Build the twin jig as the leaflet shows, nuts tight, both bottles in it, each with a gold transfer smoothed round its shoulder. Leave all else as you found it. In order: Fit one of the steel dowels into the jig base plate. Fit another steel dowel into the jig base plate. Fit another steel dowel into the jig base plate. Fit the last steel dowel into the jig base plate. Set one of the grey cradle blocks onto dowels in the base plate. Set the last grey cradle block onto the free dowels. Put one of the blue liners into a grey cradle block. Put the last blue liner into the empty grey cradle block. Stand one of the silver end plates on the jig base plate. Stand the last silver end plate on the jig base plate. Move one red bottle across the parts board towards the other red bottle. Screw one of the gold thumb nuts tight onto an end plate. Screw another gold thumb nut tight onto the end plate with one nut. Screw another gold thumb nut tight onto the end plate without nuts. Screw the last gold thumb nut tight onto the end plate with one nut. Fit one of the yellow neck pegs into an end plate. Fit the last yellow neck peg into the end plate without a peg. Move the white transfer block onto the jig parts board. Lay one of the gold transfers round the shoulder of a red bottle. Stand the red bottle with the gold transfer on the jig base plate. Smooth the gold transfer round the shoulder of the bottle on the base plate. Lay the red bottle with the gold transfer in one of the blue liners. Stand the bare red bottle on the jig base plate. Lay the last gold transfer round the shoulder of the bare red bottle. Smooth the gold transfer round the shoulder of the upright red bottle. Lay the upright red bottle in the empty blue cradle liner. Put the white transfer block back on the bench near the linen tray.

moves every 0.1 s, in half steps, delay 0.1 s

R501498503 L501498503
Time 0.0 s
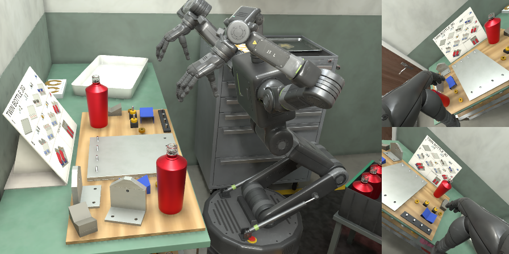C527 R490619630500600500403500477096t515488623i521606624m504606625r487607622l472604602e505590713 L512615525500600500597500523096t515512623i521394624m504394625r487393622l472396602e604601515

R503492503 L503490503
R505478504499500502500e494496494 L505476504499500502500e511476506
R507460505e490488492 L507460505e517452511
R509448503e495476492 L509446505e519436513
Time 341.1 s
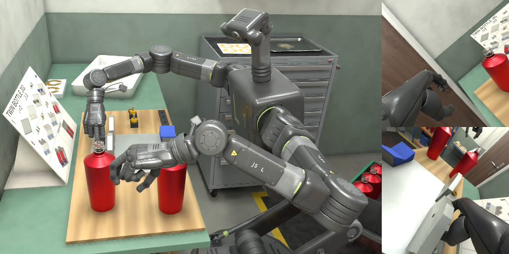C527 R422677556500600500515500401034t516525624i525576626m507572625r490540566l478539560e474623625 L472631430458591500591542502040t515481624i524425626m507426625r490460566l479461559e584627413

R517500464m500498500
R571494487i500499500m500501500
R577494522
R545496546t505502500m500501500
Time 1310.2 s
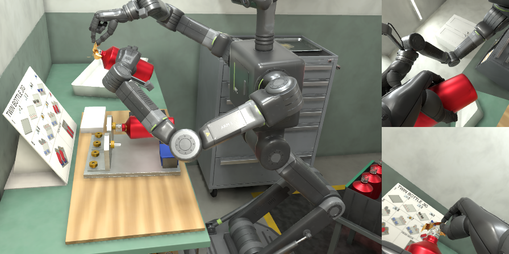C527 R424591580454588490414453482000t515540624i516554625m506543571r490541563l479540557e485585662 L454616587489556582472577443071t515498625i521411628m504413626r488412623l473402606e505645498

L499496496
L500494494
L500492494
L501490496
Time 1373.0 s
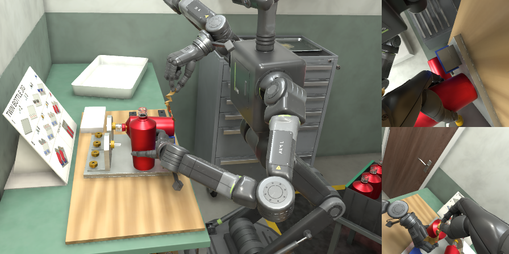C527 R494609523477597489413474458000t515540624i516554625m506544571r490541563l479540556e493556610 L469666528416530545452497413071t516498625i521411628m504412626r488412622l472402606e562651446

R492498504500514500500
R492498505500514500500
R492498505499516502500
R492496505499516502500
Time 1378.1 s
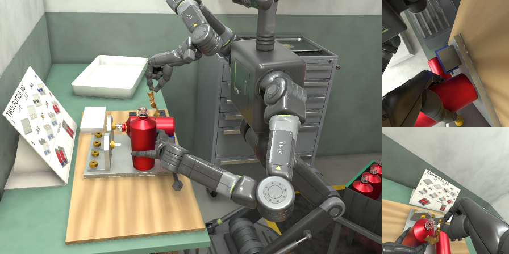C527 R478612528474596506406474524000t515540624i516554625m506544571r490541563l479540556e498557595 L469666528416530545452497413071t515498625i521411628m505412626r488411622l471401605e562651447

R497504503
Re505498498
R501498503
hold
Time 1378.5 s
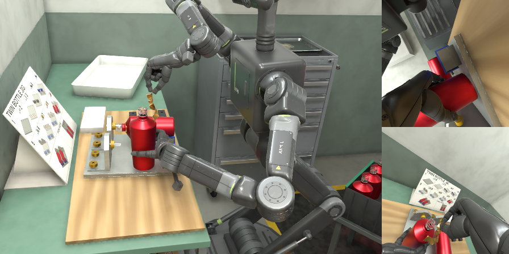C527 R477613528475596507406474524000t515540624i516554625m506544571r490541563l479540556e498556595 L469667528416530546452497413071t515498625i521411628m505412626r488411622l471401605e562652446

hold
hold
hold
hold
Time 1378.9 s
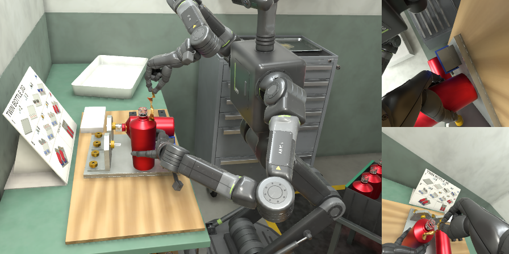C527 R477613528474596507406474524000t515540624i516554625m506544571r490541563l479540556e499556595 L469666528416530545452497413071t515498625i521411628m505412626r488411622l471401605e562651446

hold
Li499521500l500502501
hold
R502498507
R500500511500498500500
R500500513500496500500
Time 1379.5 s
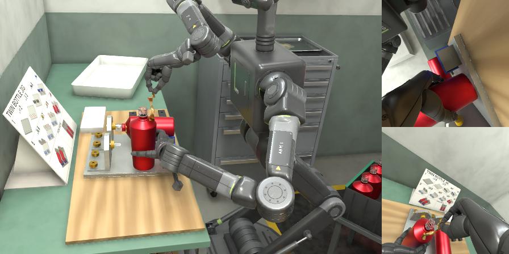C527 R477613529474596506406474523000t515540624i516554625m506544571r490541563l479540556e498556596 L469667528416530546452497413071t515498625i521411628m505412626r488411622l472401605e562651446

R500500513
R502500511500498500500
R502500511500498500500
R502500511500496500500
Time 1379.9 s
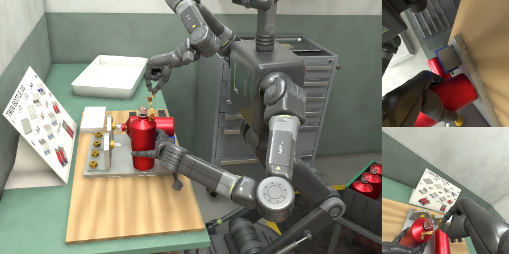C527 R477613531474596506406474521000t515540624i516554625m506544571r490541563l479540556e497556598 L469667528416530546452497413071t515498625i521411628m505412626r488411622l472401605e562651446

R502500513
R500500513500498500500
R500500511500498500500e488508510
R500500511500496500500e486510510
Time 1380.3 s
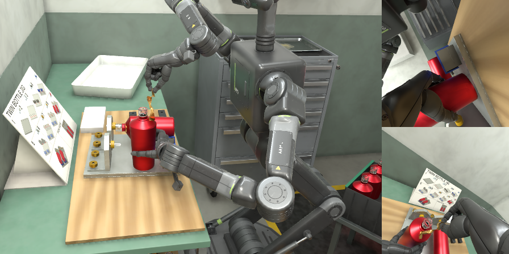C527 R477614533474597506405474519000t515540624i516554625m506544571r490541563l479540556e496557601 L469666528416530545452497413071t515498625i521411628m505412626r488411622l472401605e562651446

R500498513
R502500513500498500500
R502500511500496500500
R500500511
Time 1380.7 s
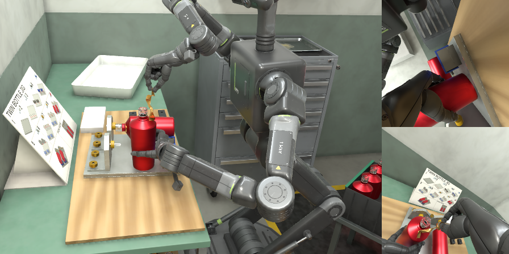C527 R477614535474597505405474517000t515540624i516554625m506544571r490541563l479540556e494557603 L469667528416530545452497413071t515498625i521411628m505412626r488411622l472401605e562651447

R500500511498498499500
R502500511500498500500
R502500511500496500500
R500500511
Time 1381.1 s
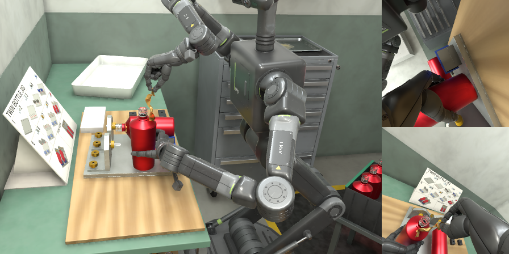C527 R476615536475597504405474515000t515540624i516554625m506544571r490541563l479540556e493557605 L469667528416530546452497413071t515498625i521411628m505412626r488411622l472401605e562651447

R500502511500498500500
R502502511500498500500
R502502511
R502502511500496500500 Ll500501500
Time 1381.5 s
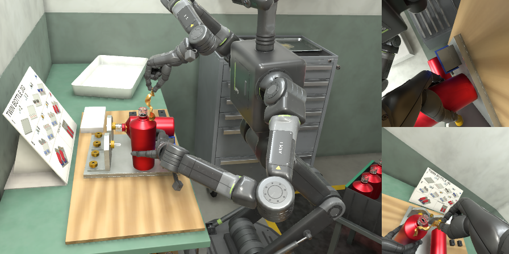C527 R476616538475597504404474513000t515540624i516554625m506544571r490541563l479540556e493558607 L469667528416530546452497413071t515498625i521411628m505412626r488411622l472401605e562651447

R500504511
R500502511499498502500
R500502511499498502500 Lr501504500l499502501
R502502511500496500500
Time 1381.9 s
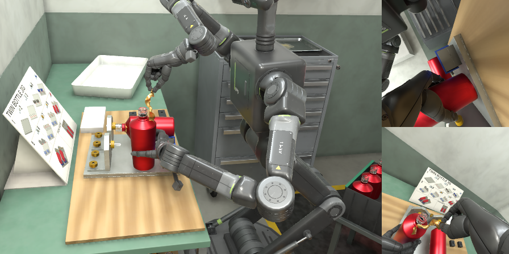C527 R476617540474596503404474511000t515540624i516554625m506544571r490541563l479540556e492558609 L469666528416530545452497413071t515498625i521411628m505412626r488412622l472402605e562651447

R502502511
R500502511500498500500
R500502511500498500500
R500502511500498500500
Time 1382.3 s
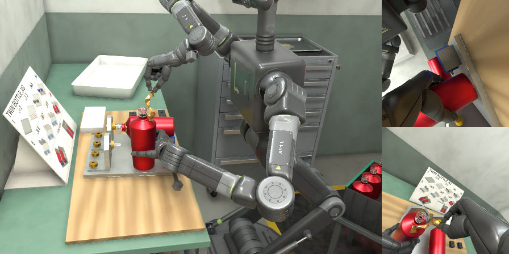C527 R476618541474597503404474509000t515540624i516554625m506544571r490541563l479540556e491558612 L469666528416530545452497413071t515498625i521411628m505412626r488411622l472402606e562651447

R502502511500498500500
R502502511500496500500
R500502511
hold
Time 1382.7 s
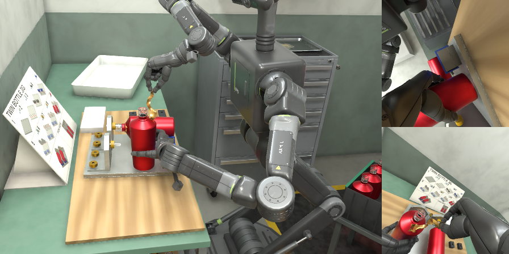C527 R476618543474597503404474507000t515540624i516554625m506544571r490541563l479540556e490558614 L469666528416530545452497413071t515498625i521411628m505412626r488411622l472402606e562651446

hold
hold
hold
hold
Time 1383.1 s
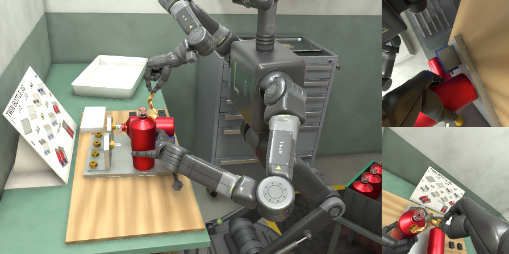C527 R476619543474597503404474507000t515540624i516554625m506544571r490541563l479540556e490559614 L469666528416530546452497413071t515498625i521411628m505412626r488411622l472402606e562651447

hold
hold
hold
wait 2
R502500507498498499500
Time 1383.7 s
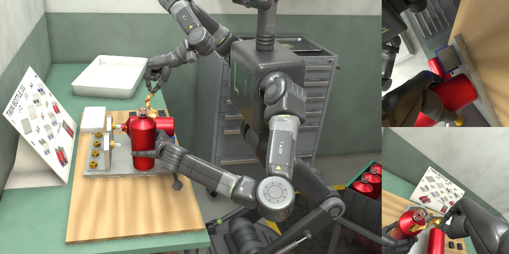C527 R476619543474597503404474507000t515540624i516554625m506544571r490541563l479540556e490559614 L469666528416530545452497413071t515498625i521411628m505412626r488411622l472402606e562651446

R500504511
R498504512500496500500
R498504512
R500504511499496502500
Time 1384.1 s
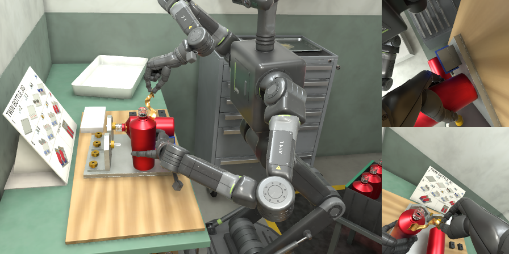C527 R475620545474597502403474505000t515540624i516554625m506544571r490541563l479540556e489559616 L469666528416530545452497413071t515498625i521411628m505412626r488411622l472402606e562651446

R500504511
R498504510500496500500
R498504512
R498504512500496500500
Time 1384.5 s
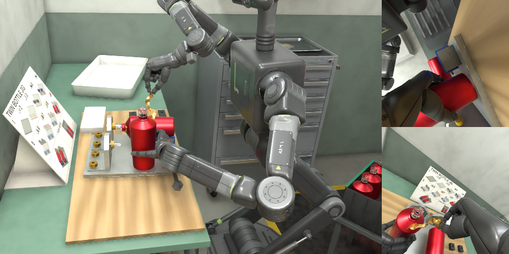C527 R475621546474597501403474503000t515540624i516554625m506544571r490541563l479540556e488560619 L469666528416530546452497413071t515498625i521411628m505412626r488411622l472402606e562651447

R498504510
R500504511500496500500e500498511
R500506513
R500504513500496500500
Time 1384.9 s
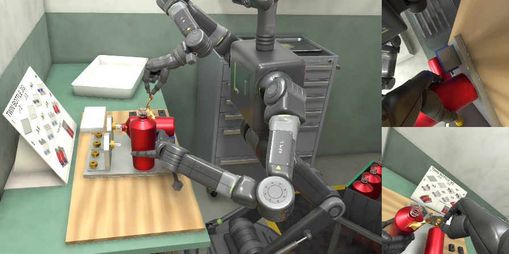C527 R474622548474597500403474500000t515540624i516554625m506544571r490541563l479540556e488560621 L469666528416530546452497413071t515498625i521411628m505412626r488411622l472402606e562651447

R498504510
R498506510500496500500
R498506510
R498506510498498499500
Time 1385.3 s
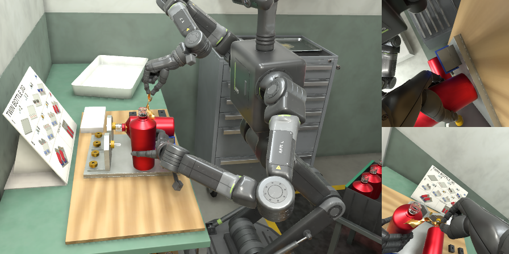C527 R473624550474597500403474498000t515540624i516554625m506544571r490541563l479540556e487561624 L469666528416530545452497413071t515498625i521411628m505412626r488411622l472402606e562651447

R497506508498496499500
R497508509
R498506510499496502500
R498506510
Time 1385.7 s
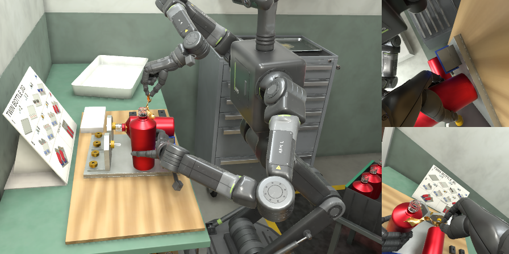C527 R472626551474597499403474496000t515540624i516554625m506544571r490541563l479540556e486563626 L469666528416530546452497413071t515498625i521411628m505412626r488411622l472402606e562651447

R499506508500496500500
R497506508
R497506508500496500500 Lr500505500l500501500
R498506510
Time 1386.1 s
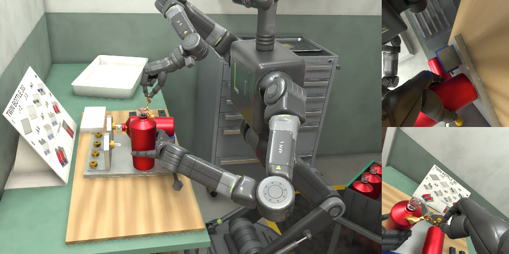C527 R472628553474597498404474493000t515540624i516554625m506544571r490541563l479540556e486564628 L469666528416530546452497413071t515498625i521411628m505412626r488411622l472402606e562651447

R498506510500496500500
R497506508
R497508508500496500500
R497508508
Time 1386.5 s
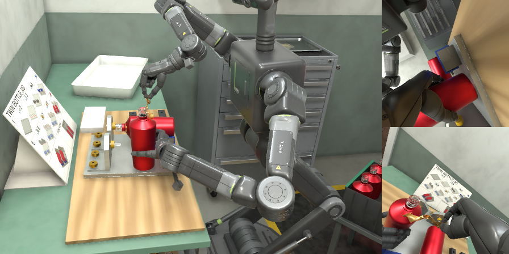C527 R471629554474597498404474491000t515540624i516554625m506544571r490541563l479540556e485565630 L469666528416530545452497413071t516498625i521411628m505412626r488412622l472402605e562651447

R497506508499496502500
R498506506499494502500
R496508505500494500500
R496508505500496500500
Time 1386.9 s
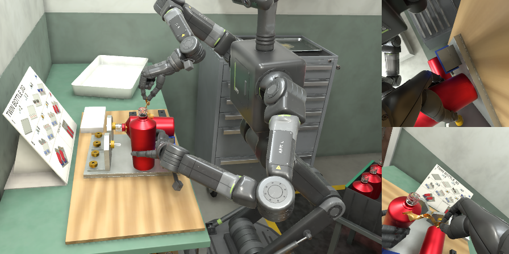C527 R470631555474596497404474487000t515540624i516554625m506544571r490541563l479540556e484567632 L469666528416530545452497413071t516498625i521411628m505412626r488412622l472402605e562651446

R496508505500496500500
R496506505500496500500
R496506505500496500500
R498506506500494500500e501500509
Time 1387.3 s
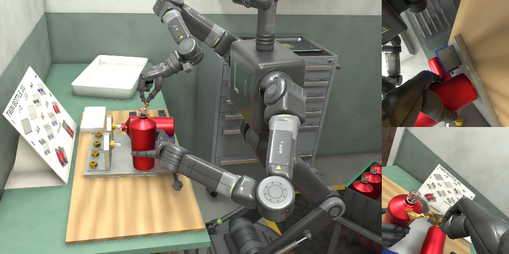C527 R469633555474597496405474484000t515540624i516554625m506544571r490541563l479540556e483568633 L469666528416530545452497413071t516498625i521411628m505412626r488412622l472402605e562651446

R499506504
R499502504
hold
Lt497447490m501520496r500504500l498501501
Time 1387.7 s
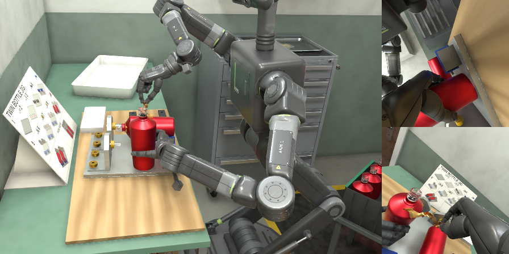C527 R468635555474597496405474482000t515540624i516554625m506544571r490541563l479540556e483568634 L469666528416530545452497413071t516498625i521411628m505412626r488412622l472402605e562651447

hold
hold
Lr500505500l499499500
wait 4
R497498501
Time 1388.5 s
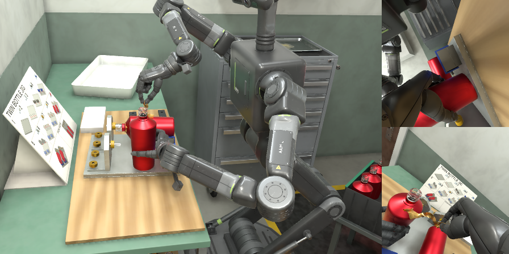C527 R468635555475597496405474482000t515540624i516554625m506544571r490541563l479540556e483568634 L469666528416530545452497413071t515498626i521411628m505412626r488411622l471400605e562651447

R494498498500504500500
R492500497500506500500
R492500497498506499500
R492498499
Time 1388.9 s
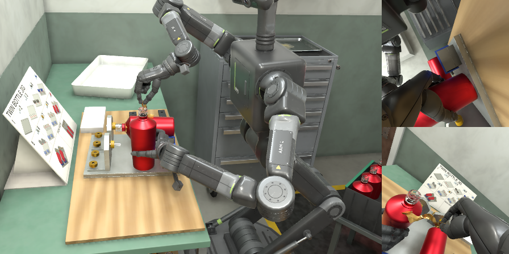C527 R466635554475597496404474485000t515540624i516554625m506544571r490541563l479540556e483569633 L469666528416530546452497413071t515498626i521411628m505412626r488411622l471400605e562651447

R492498499499504502500
R492498499499506502500
R492500497500506500500
R492500497500506500500
